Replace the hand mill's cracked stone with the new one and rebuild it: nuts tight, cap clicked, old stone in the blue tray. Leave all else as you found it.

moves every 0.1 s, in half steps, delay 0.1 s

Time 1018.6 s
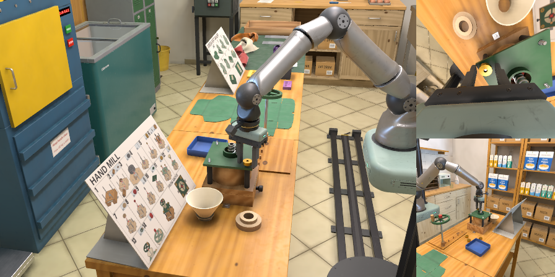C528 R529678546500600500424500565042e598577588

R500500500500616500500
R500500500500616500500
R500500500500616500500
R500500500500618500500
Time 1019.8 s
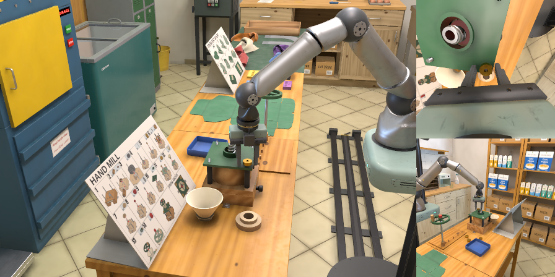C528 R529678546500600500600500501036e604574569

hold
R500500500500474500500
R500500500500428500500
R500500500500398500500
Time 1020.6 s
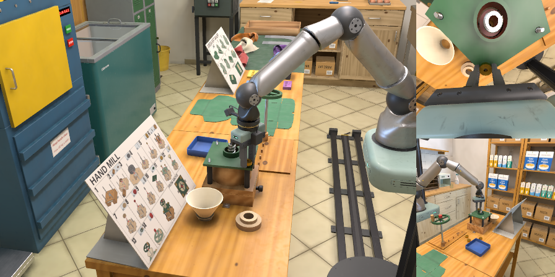C528 R530677546501600500563500577027e602574575

R498500500498388500500
R498500500498388500500
R498500500500388500500
R498500500500388500500
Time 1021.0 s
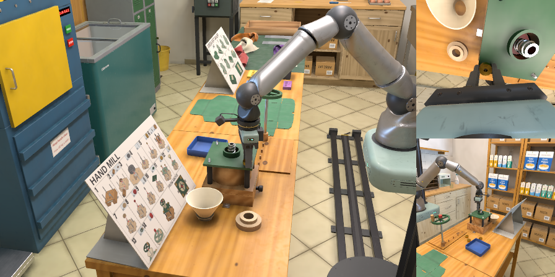C528 R530677546500600500483500599027e600575582

R498500500500388500500e486512537
R498500498500390500500
R498500498498390500500
R498500498500388500500
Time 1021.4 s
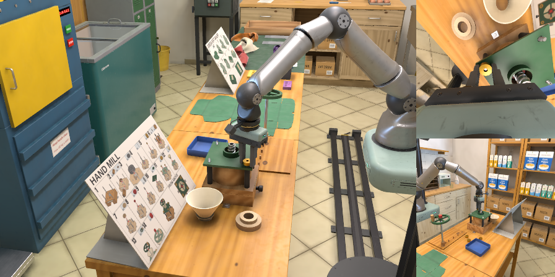C528 R529677546500600501415500552027e597577589

R498500498500388500500
R500500498500388498500
R500500498500388498500
R500500498500388500500
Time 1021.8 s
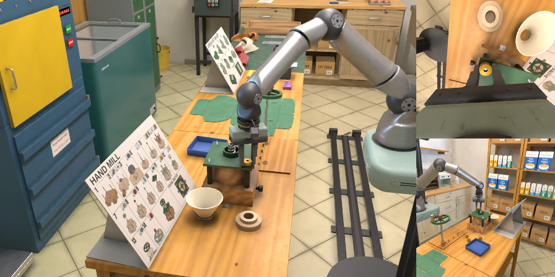C528 R529677546500600500405500469027e594580596

R500500498500388500500
R500500498500388498500
R500500498500388498500e482528534
R500500498500414500500
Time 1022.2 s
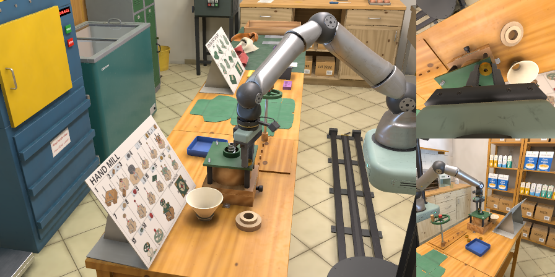C528 R529677546499600500461500408027e592584602

R500500498500460500500
R500500500500490500500
hold
hold
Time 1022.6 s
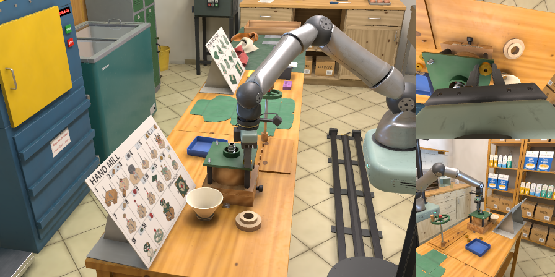C528 R529677546499600500499500400027e590587606

R500500500500500500515
hold
hold
hold
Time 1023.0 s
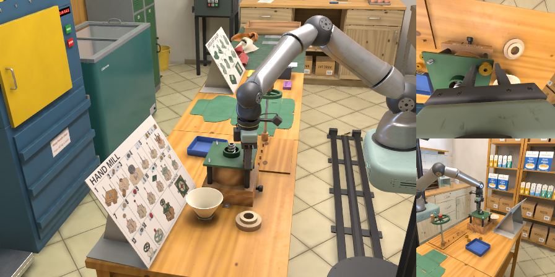C528 R529677546499600500500500400042e590587606

R500500500500528500500
R500500500500576500500
R502500498500606500500
R500500498500616500500
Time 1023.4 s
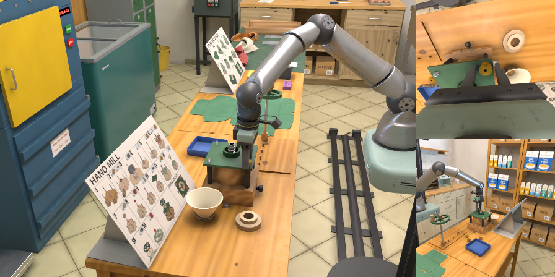C528 R529677546499600500463500407042e591585604

R500500500500616498500
R500500500500616500500
R500500500500618500500
R500498500500618500500e513486473
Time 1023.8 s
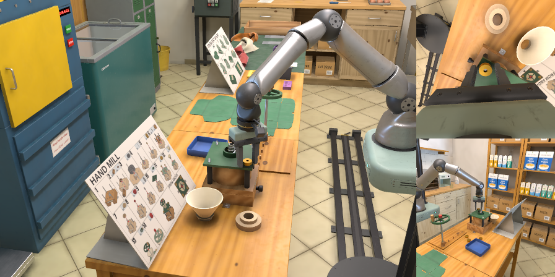C528 R529677546500600500404500471042e594580596

R500500502500616500500
R500500500500616500500
R500500498500618500500
R500500500500618500500
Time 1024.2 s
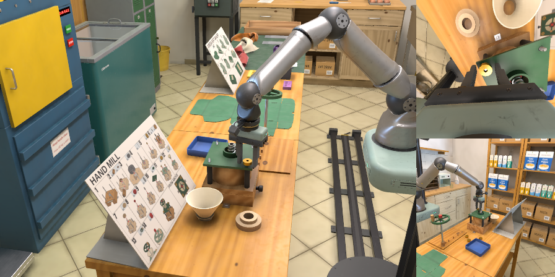C528 R529677546500600500418500557042e597577590

R500500500500616500500
R500500500500616500500
R500498500500616500500
R500500500500618500500
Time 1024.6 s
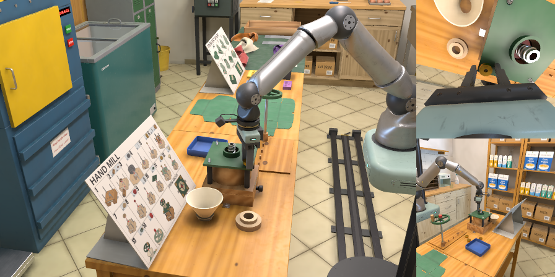C528 R529677546500600500493500600042e600575582

R500500500500618500500
R500500500500616500500
R500500500500616500500
R500500500500616500500
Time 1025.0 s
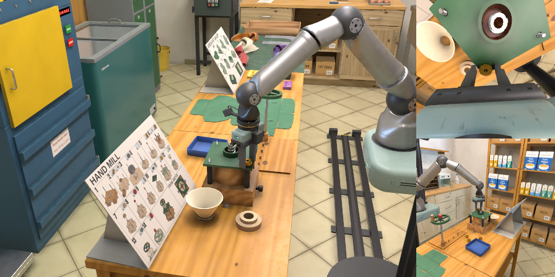C528 R529677546500600500574500567042e603574575

R500500500500604500500
R500500500500580500500e505500487
R500500500500550500460
R500500500500520500460
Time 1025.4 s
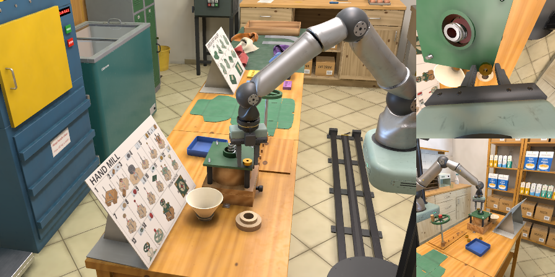C528 R529677546500600500600500504042e605574570

R500500500500504500470
hold
R500500500500474500500
R500500500500428500500
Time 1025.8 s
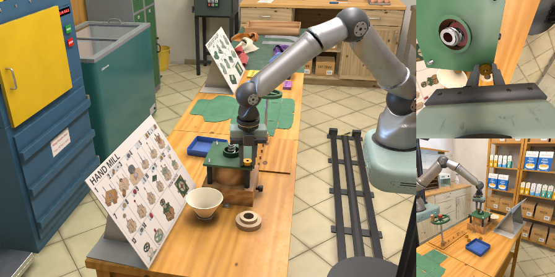C528 R529677546500600500600500501027e605574569

R500500500500398500500
R500500500500390500500
R500500500500388500500
R500500500500388500500
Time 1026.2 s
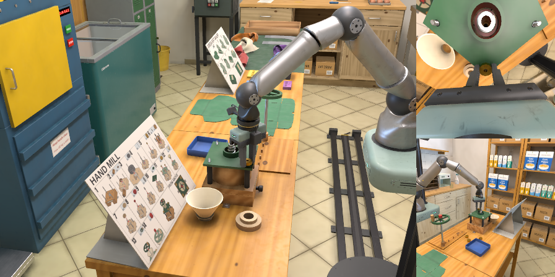C528 R529677546500600500572500570027e603574574

R500500500500388500500
R500500500500388500500
R500500500500388500500
R500500500500388500500
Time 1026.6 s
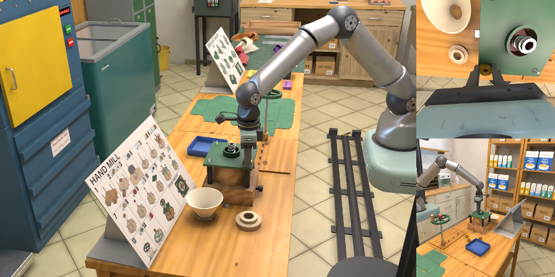C528 R529677546500600500494500600027e601575581

R500500500500388500500
R500500500500388500500
R500500500500390500500
R500500500500390500500e484514536
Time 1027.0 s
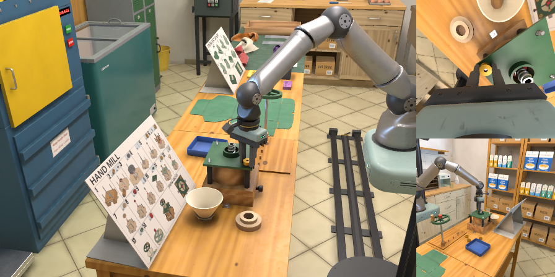C528 R529677546500600500420500561027e598576587

R500500500500388500500
R500500500500388500500
R500500500500388500500
R500500500500388500500
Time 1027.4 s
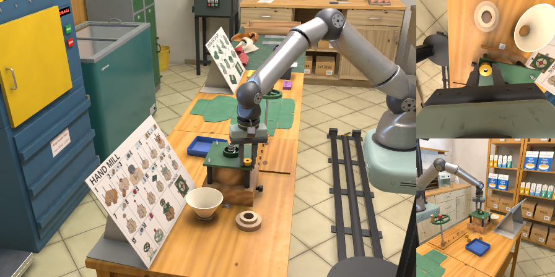C528 R529677546500600500402500480027e595579595

R500500500500388500500
R500500500500388500500
R500500500500388500500
R498500500500390500500
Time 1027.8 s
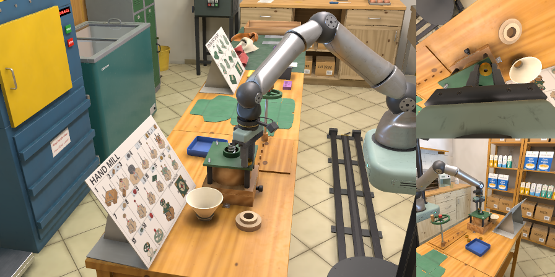C528 R529677546500600500452500412027e592583601

R498500500500414500500
R498500500500460500500
hold
R498500500500500500500
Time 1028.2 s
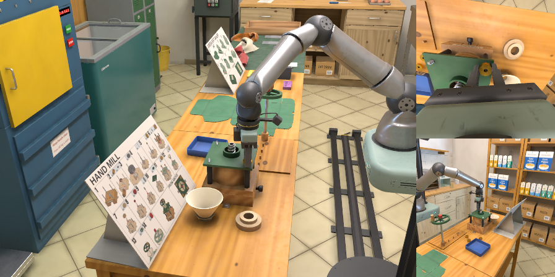C528 R529677546500600500499500400027e590587606

hold
hold
R498500500500502500515
hold
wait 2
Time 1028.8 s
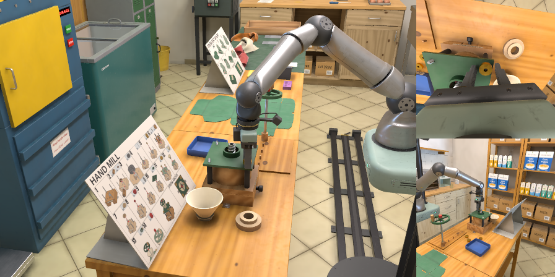C528 R529677546500600500499500400042e590587606

R502500500500526500500
R502500500500574500500e508486485
R500500498500606500500
R500500498500616500500
